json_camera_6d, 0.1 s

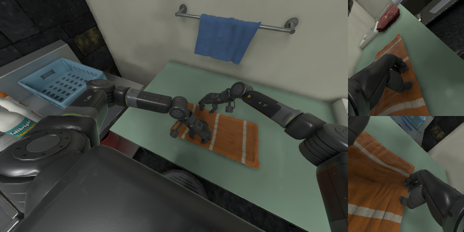R 191 -34 684, -1 54 84, -88 -40 25, 34, tips 15 23 124, 21 71 125, 4 72 125, -12 72 122, -28 74 109. L 120 118 585, 5 57 82, -93 -27 25, 34, tips 15 -22 124, 21 -71 125, 4 -72 125, -12 -72 122, -28 -74 109. Base. Head 26 54. Camera 576, -2 -55 -83
{"right": {"position": [0.191, -0.034, 0.684], "rotation": [-0.468, 0.742, -0.480, -0.884, -0.398, 0.245], "gripper": 0.034, "thumb": [0.015, 0.023, 0.124], "index": [0.021, 0.071, 0.125], "middle": [0.004, 0.072, 0.125], "ring": [-0.012, 0.072, 0.122], "little": [-0.028, 0.074, 0.109]}, "left": {"position": [0.120, 0.118, 0.585], "rotation": [-0.367, 0.775, -0.514, -0.929, -0.274, 0.250], "gripper": 0.034, "thumb": [0.015, -0.022, 0.124], "index": [0.021, -0.071, 0.125], "middle": [0.004, -0.072, 0.125], "ring": [-0.012, -0.072, 0.122], "little": [-0.028, -0.074, 0.109]}, "base": [0.000, 0.000, 0.000], "head": [0.449, 0.949]}

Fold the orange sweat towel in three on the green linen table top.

{"right": {"position": [0.191, -0.030, 0.690], "rotation": [-0.468, 0.742, -0.480, -0.884, -0.399, 0.246], "gripper": 0.034, "thumb": [0.015, 0.022, 0.124], "index": [0.021, 0.071, 0.125], "middle": [0.004, 0.071, 0.125], "ring": [-0.012, 0.072, 0.122], "little": [-0.028, 0.075, 0.109]}, "left": {"position": [0.120, 0.122, 0.591], "rotation": [-0.368, 0.776, -0.513, -0.928, -0.275, 0.250], "gripper": 0.034, "thumb": [0.015, -0.023, 0.124], "index": [0.021, -0.072, 0.126], "middle": [0.004, -0.072, 0.125], "ring": [-0.012, -0.072, 0.122], "little": [-0.027, -0.075, 0.109]}, "base": [0.000, 0.000, 0.000], "head": [0.449, 0.949]}
